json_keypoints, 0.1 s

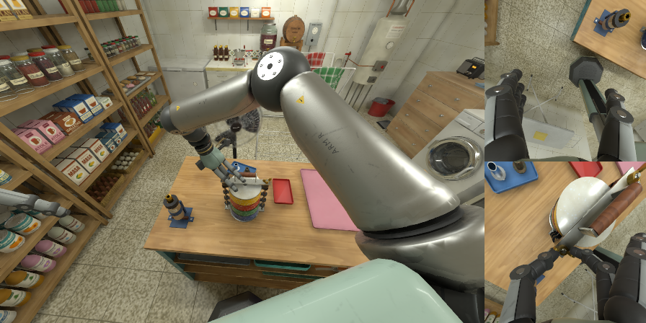R 555 -61 249, -11 -30 -95, -84 -49 25, 16, tips 0 -18 145, 23 100 132, 0 15 146, -23 102 129. L 392 372 446, 0 0 -100, 0 -100 0, 126, tips 0 76 145, 23 -74 147, 0 -74 147, -23 -74 147. Base. Head -16 45. Camera 133 -19 755, 68 -20 -71, -28 -96 0
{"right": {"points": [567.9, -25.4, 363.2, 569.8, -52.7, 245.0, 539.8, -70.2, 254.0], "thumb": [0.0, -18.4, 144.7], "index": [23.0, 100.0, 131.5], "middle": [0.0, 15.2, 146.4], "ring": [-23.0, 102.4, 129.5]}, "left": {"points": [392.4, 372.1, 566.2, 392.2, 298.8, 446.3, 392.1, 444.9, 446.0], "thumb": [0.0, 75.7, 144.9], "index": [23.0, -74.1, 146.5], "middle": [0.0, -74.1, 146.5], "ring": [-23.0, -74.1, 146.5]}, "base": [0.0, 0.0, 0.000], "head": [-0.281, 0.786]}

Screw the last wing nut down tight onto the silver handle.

{"right": {"points": [566.3, -30.1, 364.1, 563.9, -58.5, 247.2, 545.7, -65.8, 251.0], "thumb": [0.0, -3.3, 138.7], "index": [23.0, 94.6, 136.0], "middle": [0.0, -6.7, 136.3], "ring": [-23.0, 95.5, 135.3]}, "left": {"points": [392.2, 371.5, 566.4, 392.0, 298.4, 446.4, 392.0, 444.5, 446.3]}, "base": [0.1, 0.1, 0.000], "head": [-0.280, 0.786]}
